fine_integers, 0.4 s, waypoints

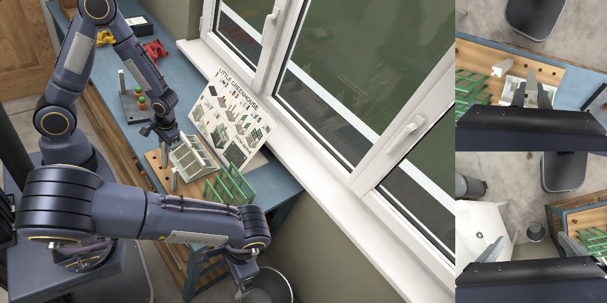R 361 -392 1106, 0 0 -100, 0 100 0, 110. L 374 142 951, 1 0 -100, -34 94 -1, 22. Base. Camera 141 -576 1845, 38 53 -76, 90 -42 16
36087,-39211,110603,4,-31392,-9,11000,37367,14170,95124,-5352,30911,-80,2152,0,0,0

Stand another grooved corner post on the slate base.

36122,-39156,110620,3,-31396,4,11000,35526,27505,96168,-11953,29110,-40,1055,3,8,-2
